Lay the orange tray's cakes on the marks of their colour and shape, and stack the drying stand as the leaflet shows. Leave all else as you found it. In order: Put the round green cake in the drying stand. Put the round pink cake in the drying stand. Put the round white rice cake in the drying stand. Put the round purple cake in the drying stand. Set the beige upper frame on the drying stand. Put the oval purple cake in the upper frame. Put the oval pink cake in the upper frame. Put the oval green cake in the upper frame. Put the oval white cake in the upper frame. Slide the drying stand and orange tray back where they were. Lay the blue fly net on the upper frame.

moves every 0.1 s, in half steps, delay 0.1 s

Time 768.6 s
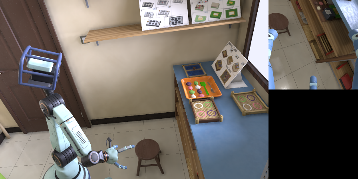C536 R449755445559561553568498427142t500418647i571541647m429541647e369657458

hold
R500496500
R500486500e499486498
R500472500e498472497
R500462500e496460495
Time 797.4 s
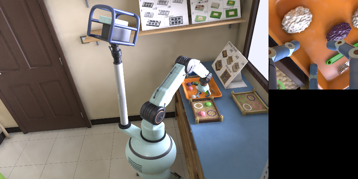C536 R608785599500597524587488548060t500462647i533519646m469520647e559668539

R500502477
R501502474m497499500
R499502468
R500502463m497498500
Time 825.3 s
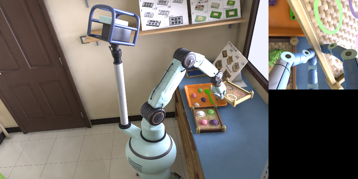C536 R628759557530594518588480456008t500496645i520513646m493502646e553643515

R406508481503480498500
R409510486505488496500
R417510490505496496500
R427512490503504498500
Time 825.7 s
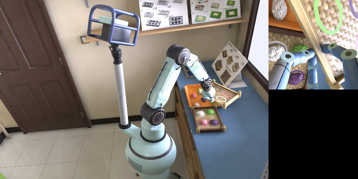C536 R608760553530592525592479466008t500496645i520512646m493502646e544634512

R438512494504510499500
R445512494504518499500
R447514492503528500500
R451514492503534500500
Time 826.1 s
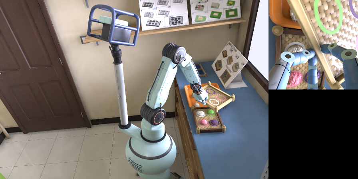C536 R595764551533592523588479457008t500496645i520512646m493502646e538631512

R461510492500534500500
R468508491498534501500
R474506492498534501500
R475502494498534501500
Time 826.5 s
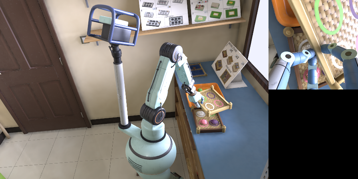C536 R587766549537592514574480436008t500496645i520513646m493502646e534631514

R475500494498534501500
R474500492498532504500
R478500494498526504500
R485498496498518501500
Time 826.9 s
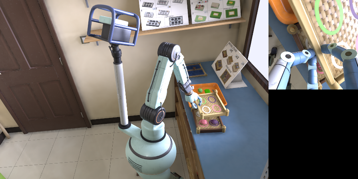C536 R581767546537593503557480420008t500496645i520513646m493502646e532631516

R492498499
hold
hold
hold
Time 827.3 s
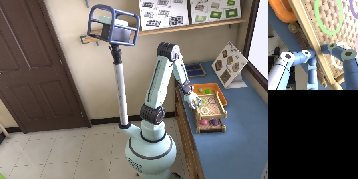C536 R580767546536593501553480417008t500496645i520513646m493502646e531630517

hold
hold
R501496502
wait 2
R496498485
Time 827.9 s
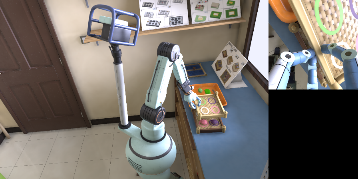C536 R580767546536593501553480417008t500495645i520513646m493502646e531630517

R490498467
R482498453499502498500
R480498447
R481504452
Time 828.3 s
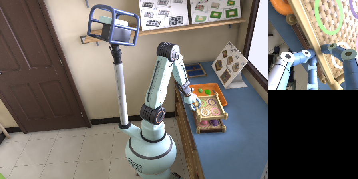C536 R578767540536593500553480417008t500496645i520513646m493502646e530629514

R486510461
R492516476
R497518490
R499512496
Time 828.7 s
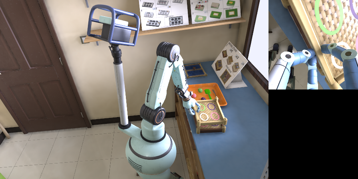C536 R575769532536593500552480417008t500495645i520513646m493502646e530628512

R499502498
hold
hold
hold
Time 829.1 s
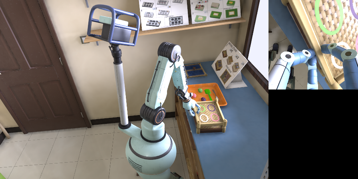C536 R574771531536593500552480417008t500496645i520513646m493502646e532629513

R500502500
R500508500
R500510500
R500508503
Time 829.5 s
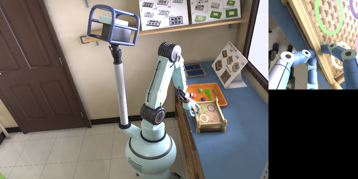C536 R574772531536593500552480417008t500495645i520513646m493502646e533630514

R498506501502500499500
R500508500
R500508500
R500508500
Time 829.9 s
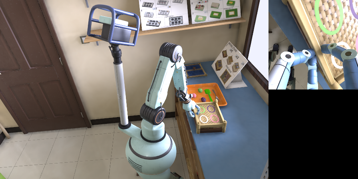C536 R574774531536593501552480417008t500495645i520513646m493502646e534631516

R500508500
R500508500
R500498500
hold
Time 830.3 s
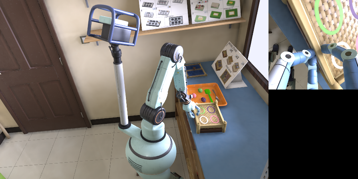C536 R574775531536593501552480417008t500496644i520513646m493502646e536632517

hold
hold
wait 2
R500500500500500500500t500518488i475484484m526487479
Rt500508496i489493495m512494493
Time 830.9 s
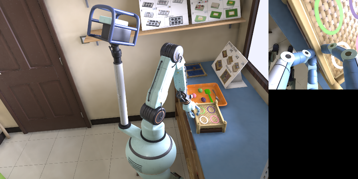C536 R574775531536593501552480417008t500496645i520513646m493502646e536632517

Rt500499500i501500500m499500500
Rt500497500i502501500m498501500
Rt500495500i504502500m496502500
Rt500482501i512507500m486509500
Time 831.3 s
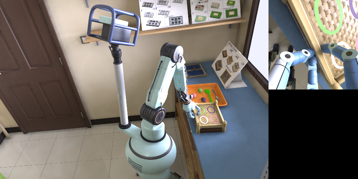C536 R574775531536593501552481417012t500494645i522514647m491503647e536632517

Rt500474501i523513499m477515500
Rt500474501i517509500
Ri507503500
Ri497497500m494504500
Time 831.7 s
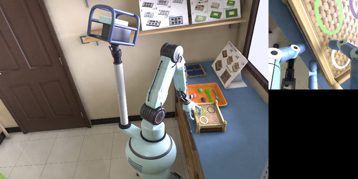C536 R574775531536593501552480417055t500470646i539523646m473515647e536632517

Ri493495500m498502500
Ri494496500
hold
hold
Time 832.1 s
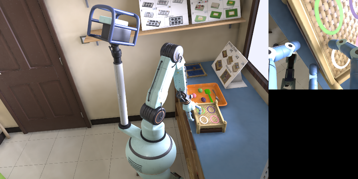C536 R574775531536593501552480417061t500463646i535520647m467518647e536632517

hold
R500498500i499500500
R500494500
R500476500
R501454502
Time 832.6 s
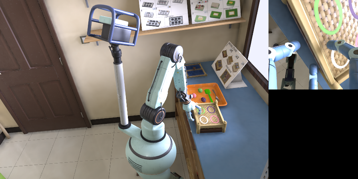C536 R574775531536593501552480417060t500463646i533519647m467519647e535632516

R508432511508500497500
R519420526518500494500
R526434538520490497500
R529462548516478501500
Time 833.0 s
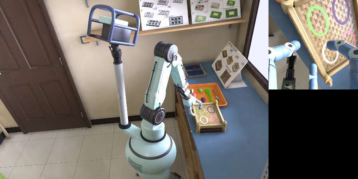C536 R576761534538592506552484416060t500463646i533519647m467519647e525625506

R531486552512470503500
R530498550510466503500
R530500547508466504500
R530500543505466504500
